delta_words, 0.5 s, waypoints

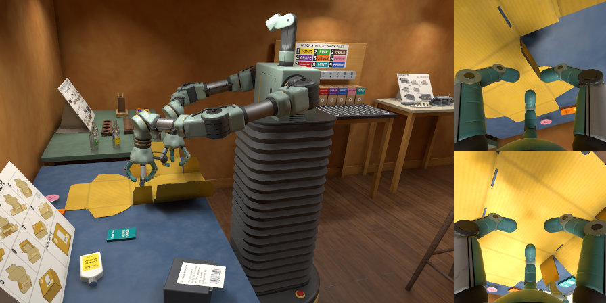R -209 566 1326, 0 100 0, 31 0 -95, 44, tips 0 -30 132, 26 15 132, -26 15 132. L -307 567 1137, -8 100 -3, 31 0 -95, 34, tips 0 25 132, 22 -13 133, -22 -12 133. Base. Camera 660, 2 35 94, 100 -5 0

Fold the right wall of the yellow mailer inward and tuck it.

R left 1 down 84 tipaway 7 tipleft 3 close 1t500500500i500500501m500500501 L right 1 down 40 near 3 close 21t500490497i487508494m513508494
